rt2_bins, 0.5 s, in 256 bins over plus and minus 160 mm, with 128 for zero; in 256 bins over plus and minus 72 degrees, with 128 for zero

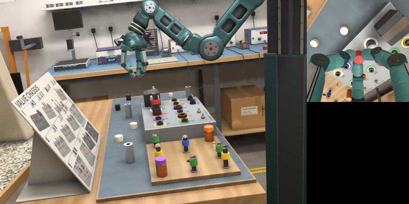R 421 -366 208, 1 -1 -100, -89 45 -1, 12, tips 0 -12 152, 13 8 151, -13 7 152. Base. Camera 1274 640 452, -65 -71 -26, -71 69 -10

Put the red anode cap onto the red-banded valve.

0 125 189 120 128 128 132 255 128 128 128 128 128 128 127 128 128 128 128 128
